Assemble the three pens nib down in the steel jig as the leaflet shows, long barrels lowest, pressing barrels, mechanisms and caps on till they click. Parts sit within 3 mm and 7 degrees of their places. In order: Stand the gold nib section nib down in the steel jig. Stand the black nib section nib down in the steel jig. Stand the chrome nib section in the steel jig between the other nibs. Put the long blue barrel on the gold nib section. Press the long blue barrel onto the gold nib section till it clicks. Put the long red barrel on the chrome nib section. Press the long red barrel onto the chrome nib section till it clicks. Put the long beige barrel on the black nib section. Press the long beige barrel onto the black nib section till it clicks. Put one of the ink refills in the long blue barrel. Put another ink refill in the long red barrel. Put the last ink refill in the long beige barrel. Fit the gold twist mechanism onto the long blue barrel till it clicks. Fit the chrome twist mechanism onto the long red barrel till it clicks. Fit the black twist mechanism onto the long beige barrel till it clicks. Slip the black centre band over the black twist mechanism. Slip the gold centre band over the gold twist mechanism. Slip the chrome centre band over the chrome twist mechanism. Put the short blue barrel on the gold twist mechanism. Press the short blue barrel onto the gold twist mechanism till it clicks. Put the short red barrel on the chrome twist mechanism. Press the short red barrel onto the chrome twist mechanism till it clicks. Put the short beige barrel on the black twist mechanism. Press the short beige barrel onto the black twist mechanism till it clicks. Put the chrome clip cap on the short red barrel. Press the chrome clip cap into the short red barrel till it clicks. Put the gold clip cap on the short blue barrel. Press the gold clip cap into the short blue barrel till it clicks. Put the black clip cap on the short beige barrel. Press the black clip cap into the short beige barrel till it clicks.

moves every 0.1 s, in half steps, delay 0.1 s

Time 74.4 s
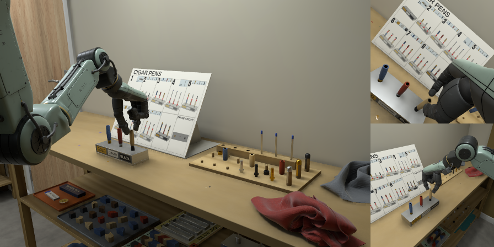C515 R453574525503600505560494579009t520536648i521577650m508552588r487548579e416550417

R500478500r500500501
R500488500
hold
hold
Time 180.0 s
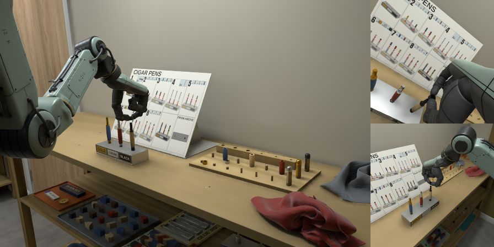C515 R454571524501600503574497568002t522539628i525569631m508554576r487551567e417549422

R500512500
R500516500
R500520500
R500522500
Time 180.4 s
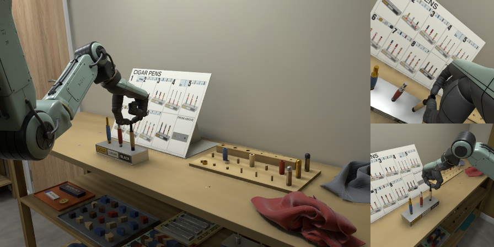C515 R454575524501600503574497567002t522539628i525569631m508554576r487551567e416549421

R500522500
R500520500
R500514500
hold
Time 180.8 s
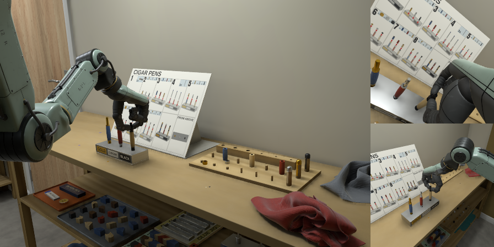C515 R454579524501600503574497568002t522539628i525569631m508554576r487551567e416549419

hold
R500500500
hold
hold
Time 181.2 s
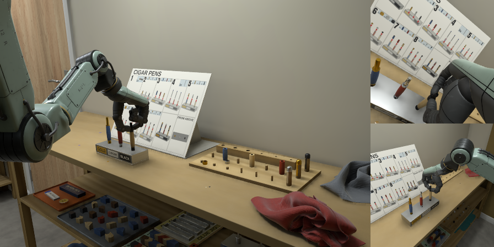C515 R454579524501600503574497568002t522539628i525569631m508554576r487551567e416550419

hold
Rt501504499
Rt501503499
Rt500501500i500499499
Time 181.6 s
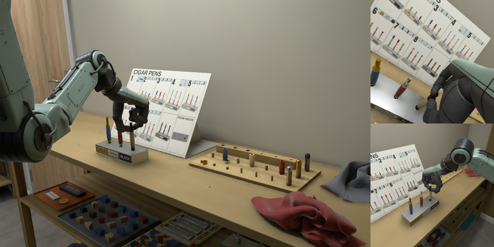C515 R454579524501600503574497568003t523539628i525569631m508554576r487551567e416550419

Rt499500500i500501500
Rt500499500
Ri500501500
Rt500499500
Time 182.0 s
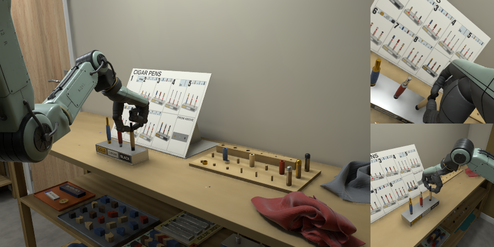C515 R454579524501600503574497568005t522538629i525570631m508554576r487551567e416550419

Rt500497500i500503500
Rt500493500i499508500m500499503r500499503
Rt500495501m500500507r500497507
Rt500498500m500500507r500498509
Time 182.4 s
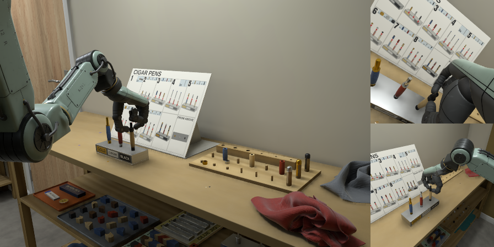C515 R454579524501600503574497568013t522532629i524577631m508553579r487550570e416550419

R500498500t500502500m500500507r500498507
R500484500m500500506r500500505
R501466499m500499506r500500503
R511458494500498500500r500500502
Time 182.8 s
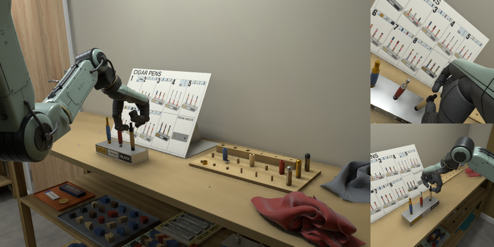C515 R454575524501600504574497567012t522534629i524579631m508553588r487548578e416549420

R527462490
R555490482499496501500r500500501
R584520473497492500500
R596536469499492499500
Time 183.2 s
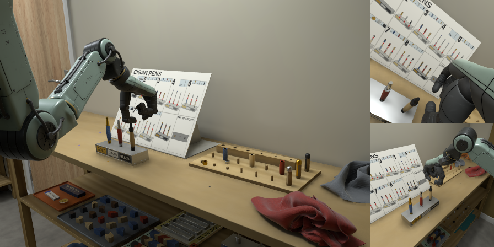C515 R466573520501600502571498570012t522534629i524579631m508552589r487548579e419549420

R598536468500492500500
R596538466500492500500
R596538466500492497500
R598538468500492497500
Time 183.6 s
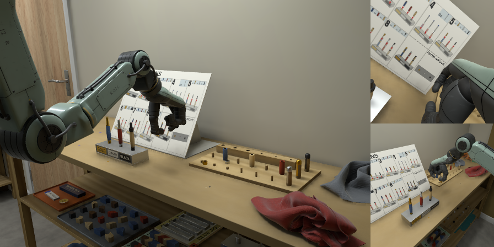C515 R487581513500600502566498575012t522534629i524579631m508552589r487548580e424549418

R598536468499492499500
R593536469499492499500
R585536472500494497500
R558532479500496497500
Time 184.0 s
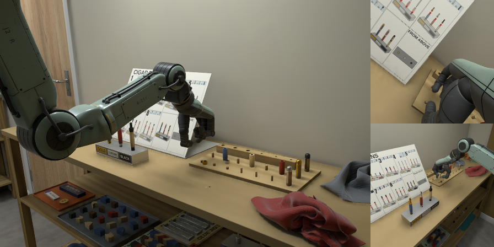C515 R508590506500600501561499579012t522534629i524579631m508552589r487548580e432547420

R533526487
R513518496
R503506500500500500500
hold
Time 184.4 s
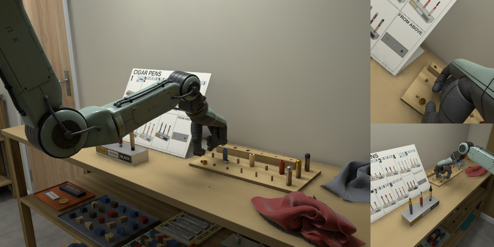C515 R512593505501600501561499580012t522534629i524579631m508552589r487548580e434547420

hold
R497512503
R493522504
R493530504500500497500
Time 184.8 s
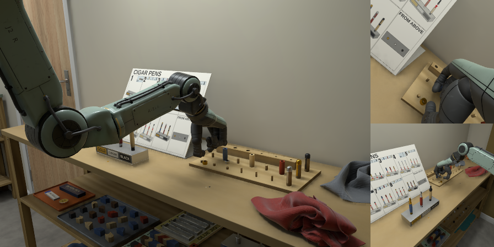C515 R512596505501600501561499579012t522534629i524579631m508552589r487548580e434547420

R497532503
R497528500
R499522499
R500512500
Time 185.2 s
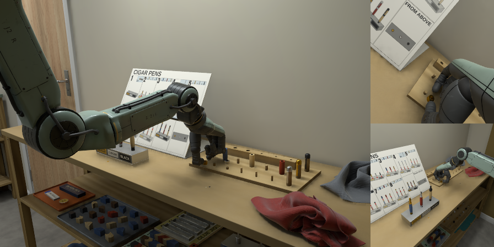C515 R511602506502600501561498580012t522534629i524579631m508552589r487548580e433547420

hold
hold
Rt500501500i500498500
Rt500504500i500495500
Ri500495500
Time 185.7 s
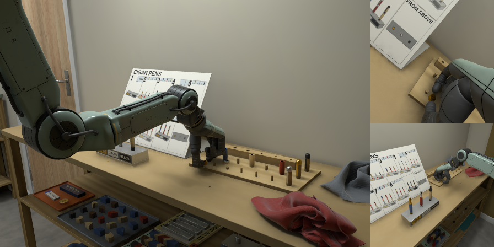C515 R511602506502600501561498579010t522536629i524577631m508552589r487548580e433547420

Rt500504500i501495500
Ri501495500
hold
Rt500502500
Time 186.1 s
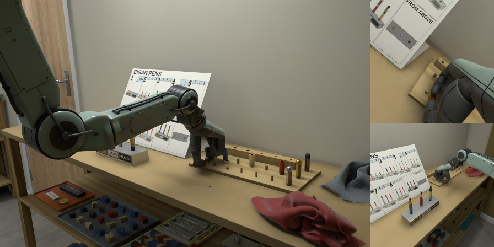C515 R511602506502600501561498579003t522539629i524571631m508552589r487548580e433547420

Rt500499499i500498499
Rt500501498i500496498m500500498r500500498
Rt500502498i500495497m500500496r500500496
R500498500
R500484500t501505498i501495498m500500496r500500496
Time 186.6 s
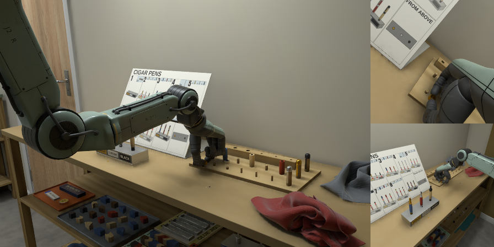C515 R511602506502600501561498579002t522539628i524569630m508552587r487548577e433547420

R496468501m500500496r500500497
R486456506m500500496r500500497
R476452513m500500496r500501497
R463450520t500505499m500500496r500501497
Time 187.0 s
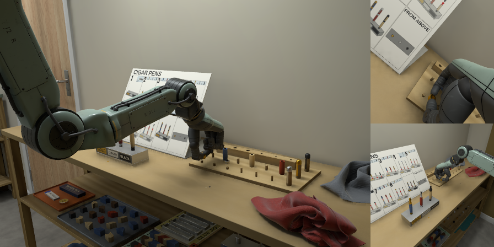C515 R509595506502600501561498579002t523539628i525569630m508552582r487549573e432548420

R449452525
R439456530m500501497r500501497
R431458535
R424462539
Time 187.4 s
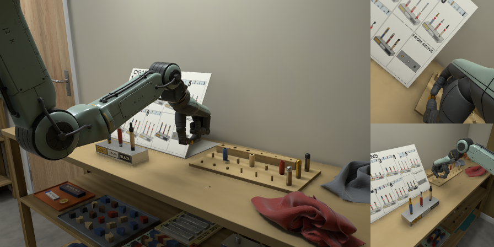C515 R497584512502600501561497579002t522539628i525569630m508553578r487550569e428548421

R418464542m500501498r500502499
R415464542500500503500t501504498
R415464542i501496498
R415464542
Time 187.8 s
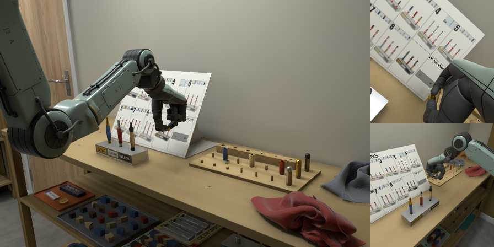C515 R479576522502600501561498579003t522539628i525569630m508554575r487552568e424548424

R414464544
R415464542
R415466542
R418468542
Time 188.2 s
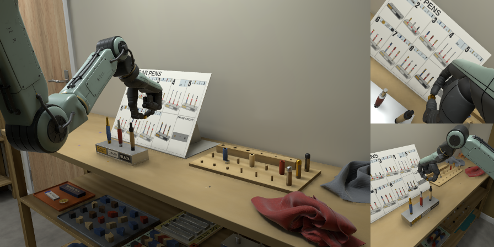C515 R457567532502600501561498579003t523539628i525569630m508554575r487552568e420547430

R419470541
R421478539
R425486538
R432500534
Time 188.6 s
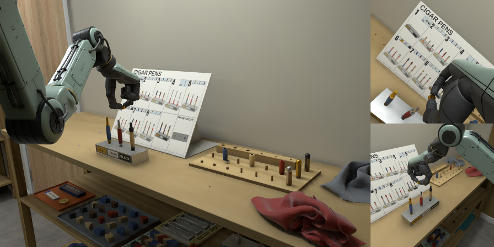C515 R442563540502600501561498579003t523539628i525569630m508554575r487552568e416544437

R442512530
R462522518
R483526508
R496518501
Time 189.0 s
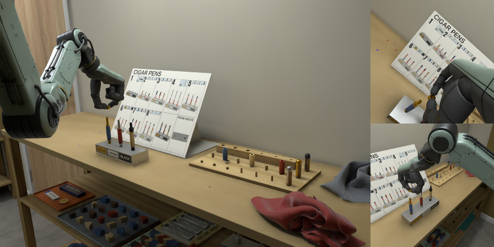C515 R431566546502600501561498579003t523539628i525569630m508554575r487552568e413544439

hold
R500500500501498501500
hold
hold
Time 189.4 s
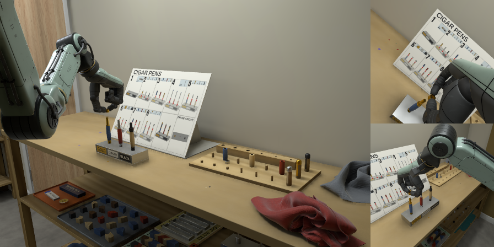C515 R431567546501600501560498580003t523539628i525569630m508554575r487552568e413544439

R499508501497500497500
R496518504496500496500
R496518504496500496500
R497516503
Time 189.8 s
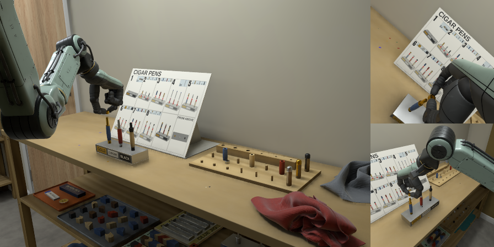C515 R430570546503600499560499580003t523539628i525569630m508554575r487552568e413544440

R499516501
R500518500
R501522499
R500528500
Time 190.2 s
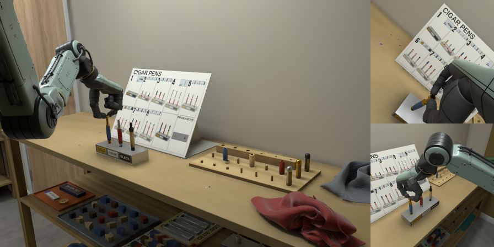C515 R430574547504600499560499580003t523539628i525569630m508554575r487552568e412544439

R499526499
R499516499
R500508500
hold
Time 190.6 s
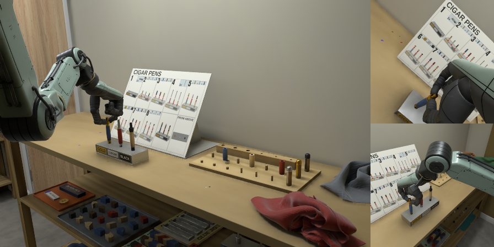C515 R430578547504600499560499580003t523539628i525569630m508554575r487552568e412544438

hold
hold
Rt500502499i500498499
Rt500499500i500499500
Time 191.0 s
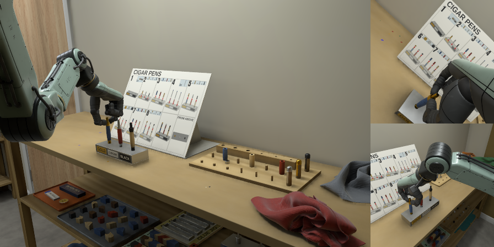C515 R430579547504600499560499580003t523539628i525569630m508554575r487552568e412544437

Ri500501500
hold
Rt500499500i500501500
Ri500501500
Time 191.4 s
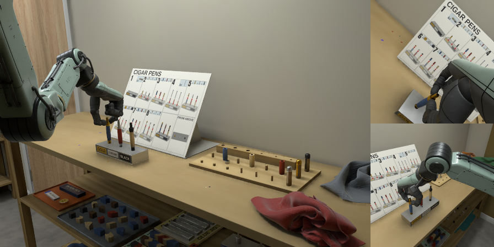C515 R430579547504600499560499580005t523538628i525570631m508554575r487552568e412544437

Rt500495500i499506499m500500501r500500501
Rt500494501i499508500m500499506r500498505
Rt500496500m500499507r500499506
Rt499500500m500500507r500499506
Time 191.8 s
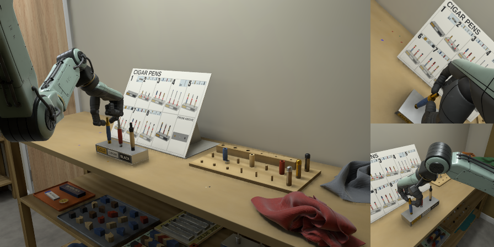C515 R430579547504600499560499580014t522532629i524578631m508553580r487551572e412544437

R500490500t500502500m500500507r500499506
R500474500m500500506r500498505
R501458499m500499505r500498504
R504446499
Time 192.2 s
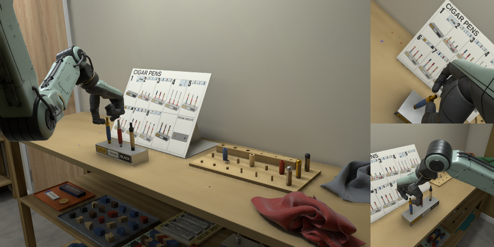C515 R430575547504600499560499580013t522534629i524578631m508553588r487549578e412544439

R520448492500502500500
R541458482
R561474473499504501500
R576492466
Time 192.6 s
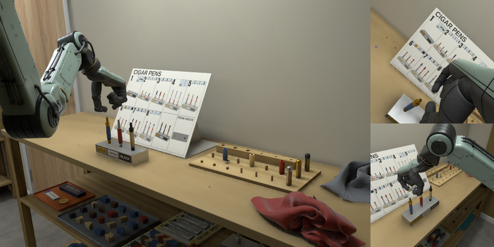C515 R438564543503600499562499579012t522534629i524578631m508552589r487548579e415544439

R586508462500504500500
R592518462500506500500
R595524459500506500500
R595526459501506499500
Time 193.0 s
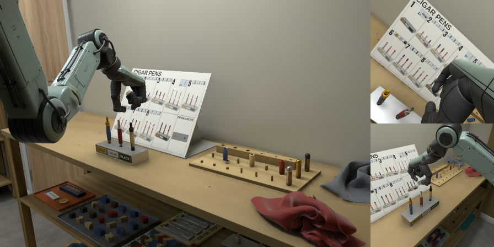C515 R456567536502600499564499577012t522534629i524578631m508552589r487548579e421546433

R595526459501506499500
R596526458500504500500
R595526456500504500500
R595526459503506500500
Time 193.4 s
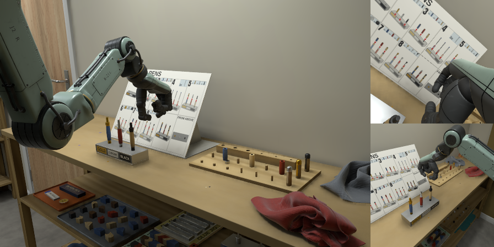C515 R477573526502600499567499575012t522534629i524578631m508552589r487548579e426547428

R595526459501506499500
R595524459501506499500
R595524459501506499500
R595526459501506499500
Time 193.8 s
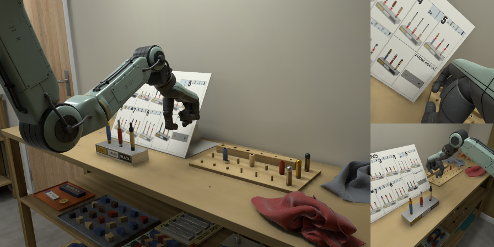C515 R501579516501600500570499571012t522534629i524578631m508552589r487548579e432546426

R593526461500506500500
R591526461
R584530465501504499500
R572536468501504499500
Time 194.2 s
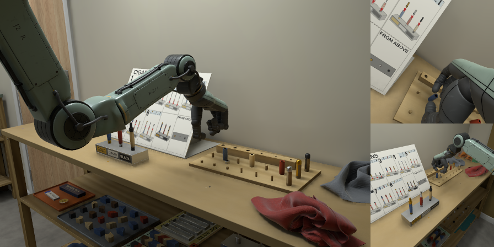C515 R519585508501600500572499569012t522534629i524578631m508552589r487548579e440544426

R554536475501504499500
R531536486
R513526496
hold
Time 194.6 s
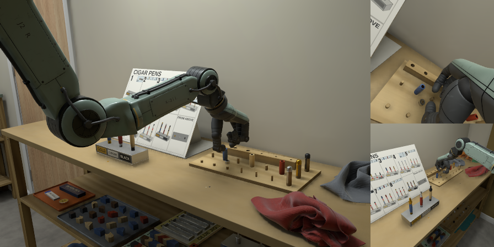C515 R529593504500600501574499568012t522534629i524578631m508552589r487548579e443543426

hold
hold
R500500500
R499506501
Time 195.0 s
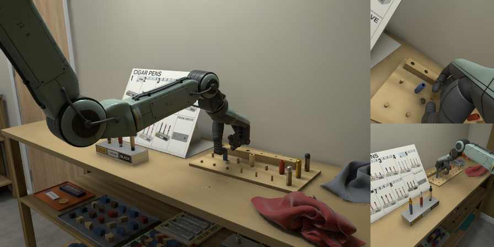C515 R529593504501600501574498568012t522534629i524578631m508552589r487548579e443543425

R497518503499500499500
R496528504
R496530504
R497530503
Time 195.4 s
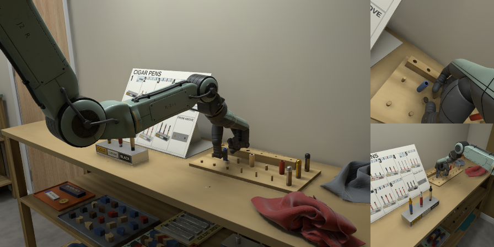C515 R529598505502600501574498568012t522534629i524578631m508552589r487548579e442543426

R499526501
R500518500
hold
hold
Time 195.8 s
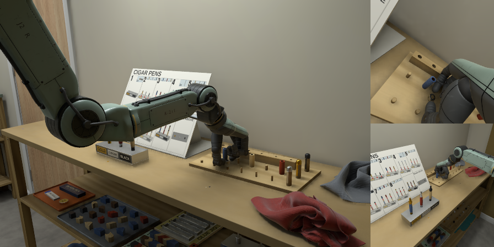C515 R528603505502600501574498568012t522534629i524578631m508552589r487548579e442543426

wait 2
R499502501t500503500i500496500
Rt500505500i500495500
Ri500495500
Ri501495500
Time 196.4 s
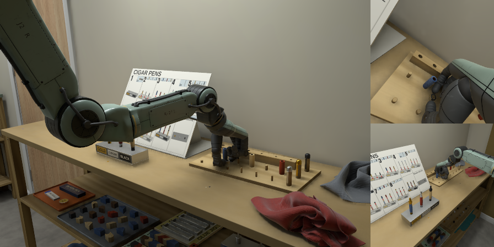C515 R528603505502600501574498568007t522537629i524575631m508552589r487548579e442543426

Ri501496500
Rt500501500
Rt500498499
Rt500501498i500497498m500500499r500500499
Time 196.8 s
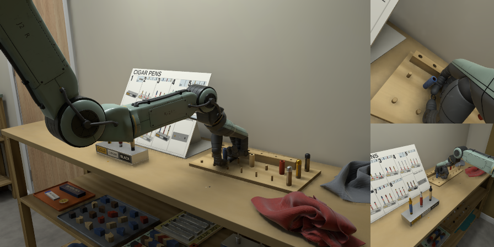C515 R528603505502600501574498568003t522539629i525571631m508552589r487548579e442543426

Rt500503498i500496498m500500496r500500496
hold
R500490500t501505499i501496499m500500496r500500496
R499474499i501496499m500500496r500500497
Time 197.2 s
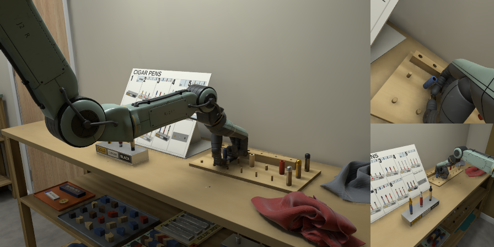C515 R528602505502600501574498568003t522539628i524569630m508552586r487548576e442544426

R492460500m500500496r500500497
R480448503t501505499i501495498m500500496r500501497
R463444506m500500496r500501497
R442450507m500500496r500501497
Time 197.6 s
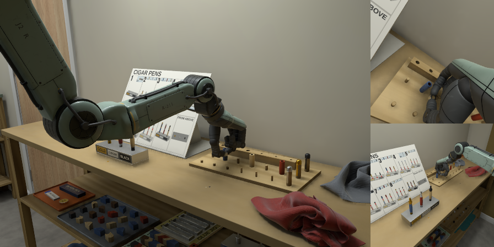C515 R525593505502600501574498568002t522539628i525569631m508552581r487549572e439545425

R422456510
R407462514i500495498m500501498r500501498
R401468520t500504498r500501498
R402470527i500496498m500501499r500502498
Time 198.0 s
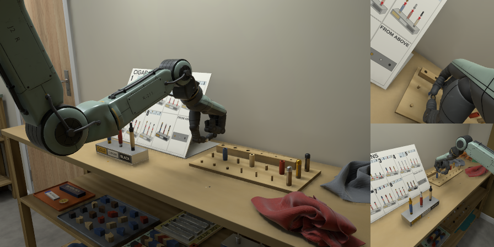C515 R507583508503600501574497568002t522539629i525569631m508553577r487550569e430548421

R404470531r500501499
R404470537t501503499r500500501
R404468539m500500501
R405468541
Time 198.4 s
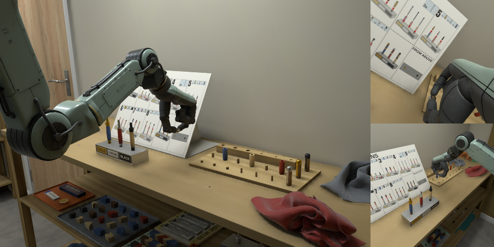C515 R486576515503600501574497568003t522539629i524569631m508554576r487551568e423549421

R405468541
R407468542
R408470544
R408470544
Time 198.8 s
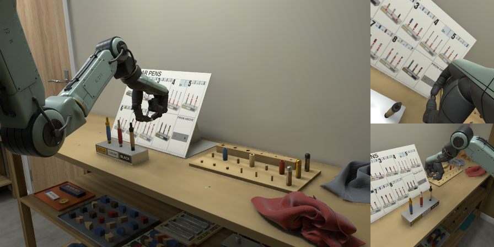C515 R463568525502600501574497568003t522539629i524569631m508554577r487551569e420548426

R411476541
R419486538
R436500530
R462514518
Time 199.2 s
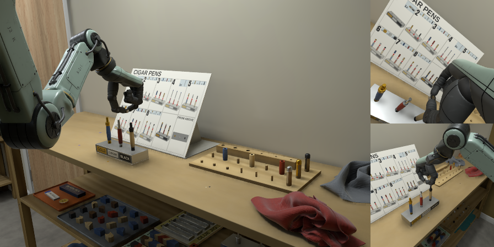C515 R446565533502600501574498568003t522539629i524569631m508554577r487551569e416546433

R483518508
R496510501
hold
R500500500501500501500
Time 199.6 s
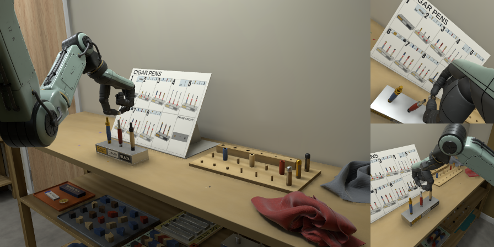C515 R443567534502600501574498568003t522539629i524569631m508554577r487551569e415546432

hold
hold
R499508501499500501500
R499516504496500501500
